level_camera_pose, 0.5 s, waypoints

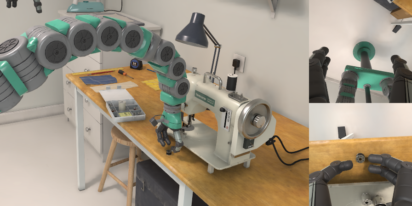R 85 649 1158, 0 100 0, -52 0 86, 28, tips 0 -23 129, 12 22 131, -12 22 130. L -443 204 1327, 0 100 0, 82 0 -57, 126, tips 0 75 145, 12 -74 147, -12 -74 147. Camera 672, 2 38 92, 100 -5 0
R521662540500600500448500586028t500500500i500500500m500500500 L389551582500600500582500443126t500500500i500500500m500500500

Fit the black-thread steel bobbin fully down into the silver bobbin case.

R521666540500600500448500586028m500501500
